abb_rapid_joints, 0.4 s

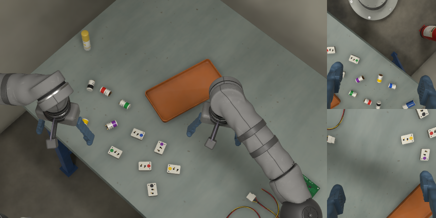R joints 85 33 -71 95 137 -135 100, 545 -152 1040, 0 0 -100, -20 98 0, 124. L joints 96 54 -70 129 -121 136 -143, 365 218 1108, -1 0 -100, -17 99 0, 124. Camera -64 -191 2473, 40 13 -91, 37 -93 3
T_ROB_R: MoveAbsJ [85.1,33.3,-71.4,95.3,137.4,-134.5,99.7], vmax, fine, tool0;
T_ROB_R: g_MoveTo 124.0;
T_ROB_L: MoveAbsJ [96.1,54.4,-70.1,129.0,-121.1,135.7,-142.9], vmax, fine, tool0;
T_ROB_L: g_MoveTo 124.0;

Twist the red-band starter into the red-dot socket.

T_ROB_R: MoveAbsJ [76.2,28.2,-65.8,99.7,134.3,-138.2,80.8], vmax, fine, tool0;
T_ROB_R: g_MoveTo 49.4;
T_ROB_L: MoveAbsJ [89.3,51.4,-74.4,114.9,-128.4,130.9,-134.2], vmax, fine, tool0;
T_ROB_L: g_MoveTo 47.4;
